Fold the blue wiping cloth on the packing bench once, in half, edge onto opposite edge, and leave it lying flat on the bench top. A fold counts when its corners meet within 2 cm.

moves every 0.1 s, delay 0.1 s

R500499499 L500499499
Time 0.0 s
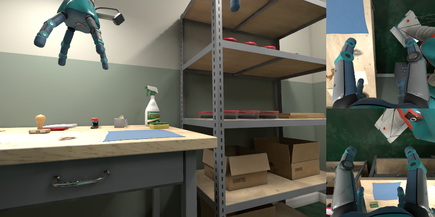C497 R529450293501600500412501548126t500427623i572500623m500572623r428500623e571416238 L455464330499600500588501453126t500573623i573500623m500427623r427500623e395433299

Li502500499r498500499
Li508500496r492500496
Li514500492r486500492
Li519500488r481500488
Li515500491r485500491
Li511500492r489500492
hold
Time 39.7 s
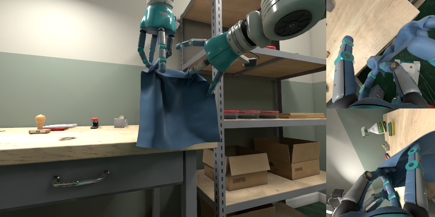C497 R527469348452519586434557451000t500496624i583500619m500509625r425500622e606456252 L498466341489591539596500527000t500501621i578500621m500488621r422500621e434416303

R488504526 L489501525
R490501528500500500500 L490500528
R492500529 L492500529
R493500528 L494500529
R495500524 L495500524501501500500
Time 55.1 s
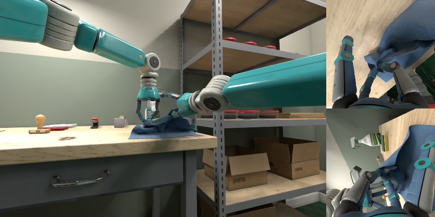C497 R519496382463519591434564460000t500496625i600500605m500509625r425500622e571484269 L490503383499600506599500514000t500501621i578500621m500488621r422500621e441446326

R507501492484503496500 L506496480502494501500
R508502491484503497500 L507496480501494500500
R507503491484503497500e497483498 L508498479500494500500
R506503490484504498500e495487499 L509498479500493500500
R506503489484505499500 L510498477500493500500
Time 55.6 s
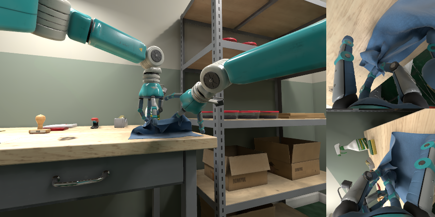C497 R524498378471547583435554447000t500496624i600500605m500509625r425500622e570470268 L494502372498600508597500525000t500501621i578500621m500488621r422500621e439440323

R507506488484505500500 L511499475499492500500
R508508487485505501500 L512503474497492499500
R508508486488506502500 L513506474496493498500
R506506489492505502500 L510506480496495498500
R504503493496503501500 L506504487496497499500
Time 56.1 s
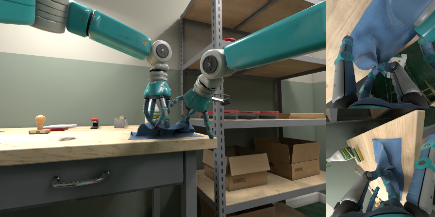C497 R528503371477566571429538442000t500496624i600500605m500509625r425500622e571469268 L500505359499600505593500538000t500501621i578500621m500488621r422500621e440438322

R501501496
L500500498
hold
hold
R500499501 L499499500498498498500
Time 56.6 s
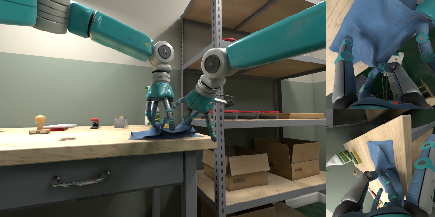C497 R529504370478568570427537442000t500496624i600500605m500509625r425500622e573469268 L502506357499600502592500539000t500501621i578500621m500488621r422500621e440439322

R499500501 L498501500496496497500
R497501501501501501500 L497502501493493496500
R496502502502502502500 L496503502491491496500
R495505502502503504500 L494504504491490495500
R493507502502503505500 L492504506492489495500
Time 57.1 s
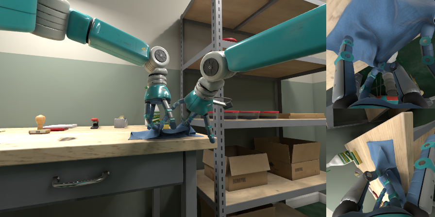C497 R527506371478566572425535445000t500496624i600500605m500509625r425500622e571470268 L500508358507599489586500551000t500501621i578500621m500488621r422500621e437443325

R491509501502505507500 L489503508494490496500
R490509500502507510500 L488502509496492497500
R492509500501508511500 L488500511498494498500
R495509500499509512500 L490499512
R496508500498509512500 L492499512
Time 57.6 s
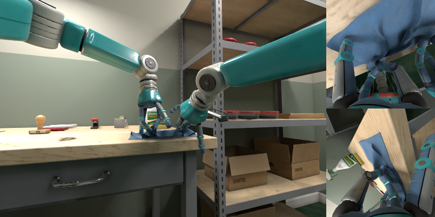C497 R523511372477560576413522456000t500496624i600500605m500509625r425500622e571474268 L495509364513598484579500562000t500501621i578500621m500488621r422500621e433446326

R497506500498509512500 L493499512500501500500
R498505500497509512500 L494499512500503500500
R498504500497508511500e498501500 L495499511500504500500
R499503500497506508500 L496498508
R499501499498504505500 L498498505501502500500
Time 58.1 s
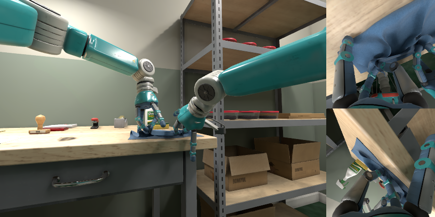C497 R522514373476559577405504468000t500496624i600500605m500509625r425500622e571476269 L492509369513598483581500559000t500501621i578500621m500488621r422500621e435448327

R499501499499502503500 L499498502
hold
hold
hold
R500499498 L501498497501501501500
R501500497499500499500 L502497495502502502500
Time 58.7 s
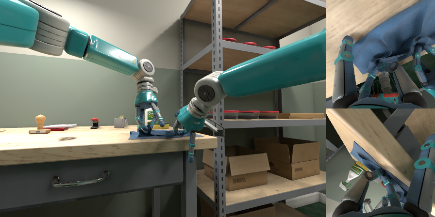C497 R522514373476559577404499471000t500496624i600500605m500509625r425500622e571476269 L492509370512598483582499557000t500501621i578500621m500488621r422500621e436449327

R502499495 L504496492504504503500e503491496
R503499494499500499500 L505494490505506503500e503488495
R504499493498500499500 L505493489505507503500
R504499493 L505494489505506503500
R502499494 L504496491504505503500
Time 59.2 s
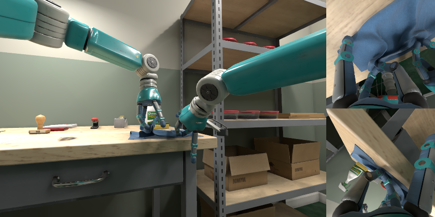C497 R524515370477561576404500471000t500496624i600500605m500509625r425500622e573474268 L494507367506599489586500550000t500501621i578500621m500488621r422500621e436445326

R502498496499500499500 L503495494503504502500
R502495498499498497500 L502495495502503501500
R501492499499496496500 L503494496503503501500
R503488500500494493500 L505493496504504501500
R505485501500492490500 L507492495504506502500
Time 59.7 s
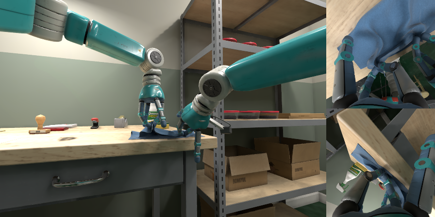C497 R525514369477563574405503468000t500496624i600500605m500509625r425500622e575473268 L495506364502600495590500544000t500501621i578500621m500488621r422500621e437442324

R506484501501491488500 L508492496504506502500
R506487501501491488500 L508493497503505501500
R507488501502491489500 L508494498503504501500
R507489501502490489500 L508495498503504501500
R508490501502490489500 L508495498502504501500
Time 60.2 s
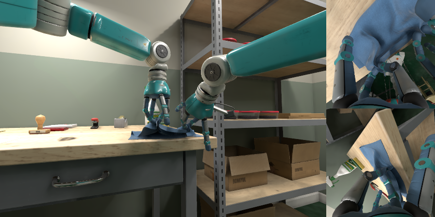C497 R529507370478567571415524452000t500496624i600500605m500509625r425500622e574469268 L500502363499600502594500535000t500501621i578500621m500488621r422500621e441439323

R507491501502491490500 L508495499502504500500
R505493501502493492500 L506496500
R504495500502495494500 L504497499501502500500
R502497500501497497500
hold
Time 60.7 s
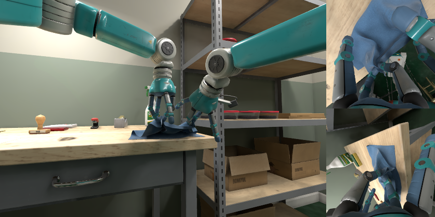C497 R532504370479568570427537442000t500496624i600500605m500509625r425500622e574469268 L503501363499600505596500530000t500501621i578500621m500488621r422500621e443439323

hold
hold
R498495499501500501500 L498494501502500501500
R496490500502500501500 L495489503505501502500
R493482502505499501500 L490481507509503503500
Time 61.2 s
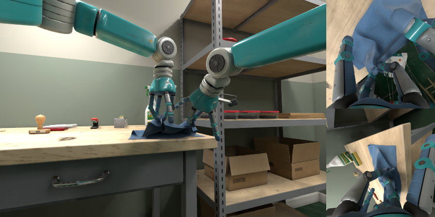C497 R531502371478567571427537442000t500496624i600500605m500509625r425500622e574468267 L502499363497600508596500529000t500501621i578500621m500488621r422500621e443438322

R489477504509498502500 L485475511512505503500
R486475506512497502500 L482474514513507503500
R485476508514497502500 L481477516513507503500
R484480509515496502500 L482482517512506503500
R485484510516496502500e495500501 L483486516511506502500e487493493
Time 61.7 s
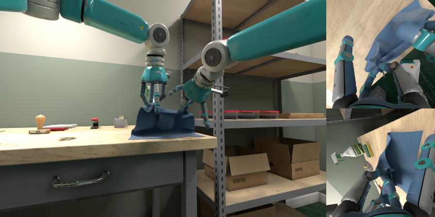C497 R524491375472550582429547447000t500496624i600500605m500509625r425500622e573467267 L494488372494595530598500518000t500501621i578500621m500488621r422500621e436433318

R487491509516496501500 L485492515509506502500
R488496508516496500500 L486497514508507501500m500531476
R489502507515495500500 L488505514507506501500
R490505506515495499500 L489512513505506501500
R492509504514496497500 L492519511503506500500
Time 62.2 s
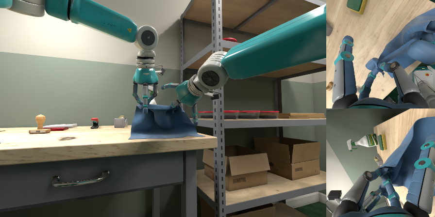C497 R518489380464525590433560457000t500496624i600500605m500509625r425500622e571472268 L487489380496590544600501507000t500502621i578500621m500489621r422500621e429433317

R494513503513497494500 L494525509502506500500
R497514502511498494500 L496524506501505500500
R499514500507499494500 L499520502500504500500
R500510499504500496500 L500513500
R499506499502500497500 L500508500
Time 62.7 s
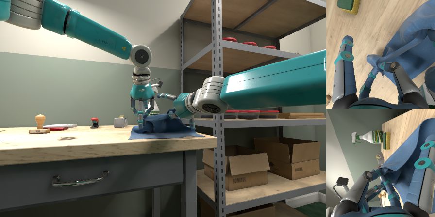C497 R516496381463514592441572465000t500496624i600500605m500509625r425500622e571486269 L485500384500589545600501499000t500502621i578500621m500489621r422500621e427438320

hold
L499500499
hold
hold
hold
hold
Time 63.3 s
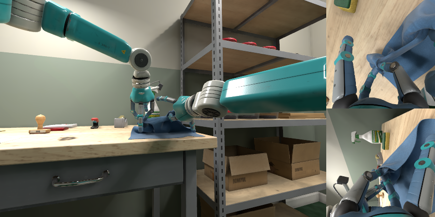C497 R516497381463514592442573465000t500496624i600500605m500509625r425500622e571486269 L485501384500589545600501499000t500502621i578500621m500489621r422500621e427438320

hold
Re499510499
R500498500501500500500e497516499
Re497516498 L500499499
R500498499e497515498
R500497499e496515497
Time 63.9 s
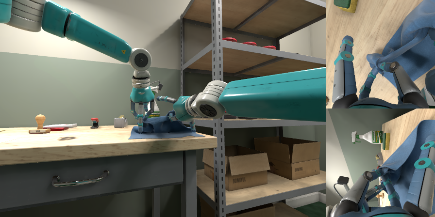C497 R516498381463514592442574465000t500496624i600500605m500509625r425500622e570492268 L485501384500589545600501499000t500502621i578500621m500489621r422500621e427438320

R501498499e495513499 L501498497
R501499500e498505499 L502499494499499499500
R503499500499500499500 L505501488496496499500
R505499499496500498500 L509503481492492499500
R507500497493500495500 L511505480489491499500
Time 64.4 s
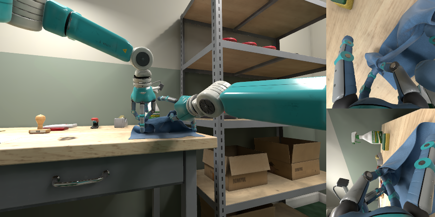C497 R517498381463517591443573463000t500496624i600500605m500509625r425500622e570493268 L488503379499592540600499505000t500502621i578500621m500489621r422500621e429438321

R507501496490500492500 L509505484490493499500
R506502494488500490500 L507505488491495499500
R506502493487500490500 L506503491492496499500
R507502492486500491500 L506503492493496499500
R507502491485500492500 L506503493494495499500
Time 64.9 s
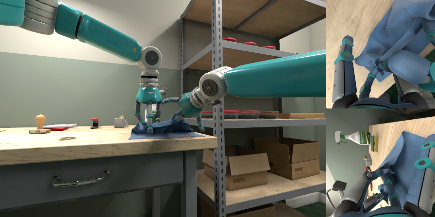C497 R521500379467539586453572449000t500496624i600500605m500509625r425500622e572485269 L492505373497597525599499514000t500501621i578500621m500489621r422500621e433439322

R506503490486501494500 L505503493495496499500
R506504489486503496500 L506503494496497499500
R505505491487506500500 L505503495496498499500
R503503494490508505500 L503502497e505500500
R502503496493509508500 L501501498
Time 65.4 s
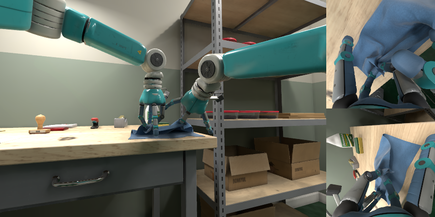C497 R525503374475562574451558435000t500496624i600500605m500509625r425500622e569478269 L495508370497599516598499520000t500501621i578500621m500489621r422500621e437440323

R502502497495509509500 L501499498500500500500
R501501498496507508500 L501499499
R500500498497505505500
R500500499499503503500
R500499499
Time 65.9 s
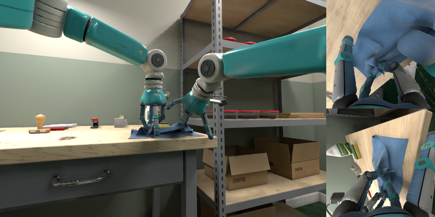C497 R525504373476564573437548438000t500496624i600500605m500509625r425500622e569479269 L495508370497599516598499520000t500501621i578500621m500489621r422500621e437440323

hold
hold
hold
R501499498 L501499499499499500500
R503500496499501500500 L502500499
R504504495499502501500 L503501498
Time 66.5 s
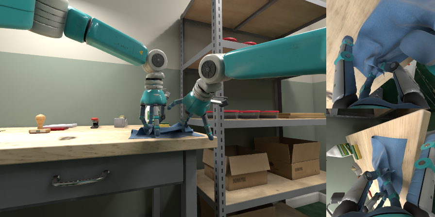C497 R526505372476564573437547439000t500496624i600500605m500509625r425500622e571479269 L496509370497599515598500521000t500501621i578500621m500489621r422500621e438440323

R502508494499503502500 L502501496500499500500
R497510496498505505500 L497501495500498500500
R492510498498507508500 L493500495500497500500
R489508499498508510500 L492500496
R490506499498509510500 L494500496
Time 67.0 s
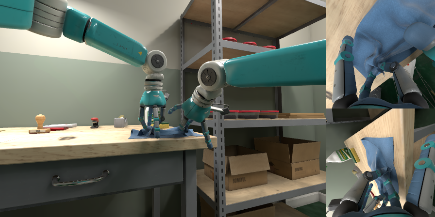C497 R525510371477564574428540443000t500496624i600500605m500509625r425500622e572482269 L494510368497599515597500524000t500501621i578500621m500489621r422500621e437440323

R493504499498509511500 L496500497
R494502499497508511500 L497500498
R496501499497508511500
R497501499497509511500 L500500499
R497501499497509510500 L500501499
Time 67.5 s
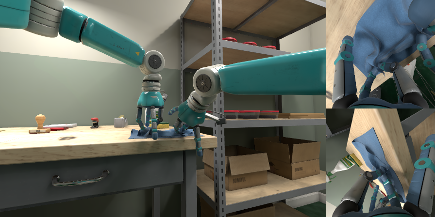C497 R522512371476562575413521455000t500496624i600500605m500509625r425500622e570485269 L493510367497599515597500524000t500501621i578500621m500489621r422500621e435440323

R498502499497509510500 L500502499
R500502498497509511500 L503504500
R501502497497508510500 L506505501500501500500
R502501498498505507500 L506504502
R501501499499503504500 L505502502500501500500
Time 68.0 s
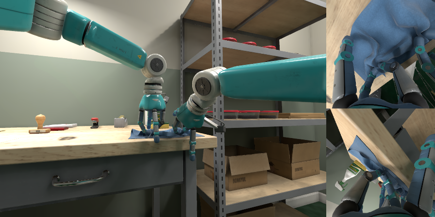C497 R522514370477562575405501469000t500496624i600500605m500509625r425500622e571488268 L495513368496599515597500524000t500501621i578500621m500489621r422500621e437441324

hold
hold
L499499499
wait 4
L500499499
hold
hold
Rt500494498i497500503m500503498r483500490
R500499499499500501500t500481497m500512497r479500487 L499500499
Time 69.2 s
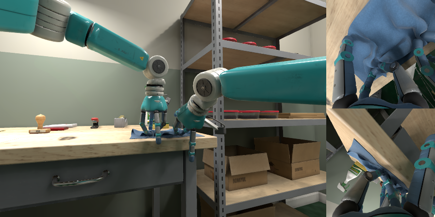C497 R522514370477561575404500470000t500496624i600500605m500509625r424500622e571488268 L496514368496599515597500523000t500501621i578500621m500489621r422500621e438442324

R501499500t500469497m500524496r484500490
R502498500500500501500t500474498m500524498r491500493 L498500499
R504498501t500488501m500515501 L497500499
R505499501t500499502m500506502 L496500498
R506499501m500501502 L495500498
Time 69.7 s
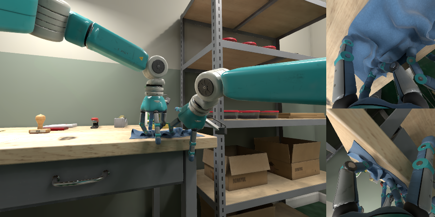C497 R523514371476562575404498470050t500467621i596500608m500530621r405500609e572489268 L495514368497599515597500523000t500501621i578500621m500489621r422500621e438442324

R507499501m500499501 L495500498
R507499502t500501500 L495500499
R507499502 L496500499
R507499501 L496500499
R507499501 L496500498
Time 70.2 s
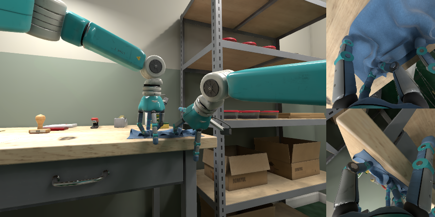C497 R526515372476562575404498470048t500469623i596500609m500531623r404500609e573489268 L494514367497599515597500523000t500501621i578500621m500489621r422500621e436442324

R506499501
R506499501
R506499501 L498500500
R505499502
R503499501
